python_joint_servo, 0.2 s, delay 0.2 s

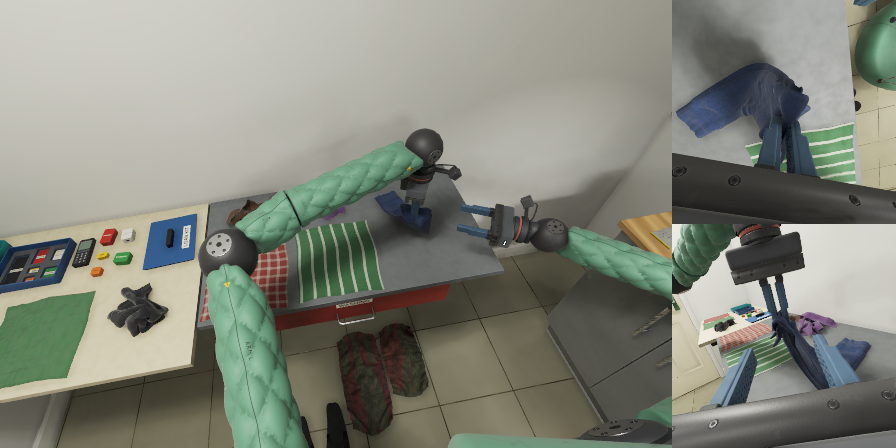R joints 16 82 -20 129 162 -12 99, 657 -309 929, 60 80 0, 80 -60 0, 64. L joints 99 9 -86 88 -81 95 -46, 730 -201 932, 0 0 -100, -81 59 0, 8. Torso joints 451. Base. Camera 145 148 1645, 64 -13 -75, -28 -96 -7
right.servo_j([0.276, 1.427, -0.347, 2.257, 2.834, -0.207, 1.723])
right.gripper.move(0.064)
left.servo_j([1.734, 0.153, -1.499, 1.542, -1.415, 1.663, -0.799])
left.gripper.move(0.008)
torso.move(0.451)
base.move(0.000, 0.000, 0.000)

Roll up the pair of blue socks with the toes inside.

right.servo_j([0.278, 1.427, -0.349, 2.257, 2.833, -0.207, 1.724])
left.servo_j([1.757, 0.139, -1.482, 1.507, -1.397, 1.687, -0.815])
